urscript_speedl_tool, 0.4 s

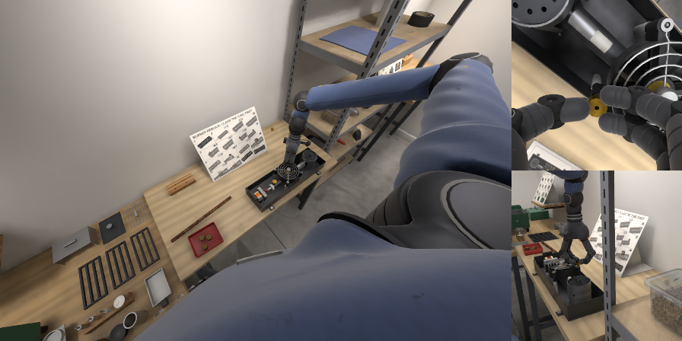R 190 770 618, 0 100 0, -27 0 -96, 8, tips 0 -18 158, 15 12 161, -15 13 161. Base. Head -24 55. Camera 1724, 0 82 57, 100 0 0

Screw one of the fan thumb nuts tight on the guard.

speedl(in_tool([0.000, -0.001, 0.000, 0.02, 0.00, 1.82]), a=5)
rq_move(255)
set_thumb([0.000, 0.000, 0.000])
set_index([0.000, 0.000, 0.000])
set_middle([0.000, 0.000, 0.000])
set_base([0.000, 0.000, 0.000])
set_head([0.00, 0.00])
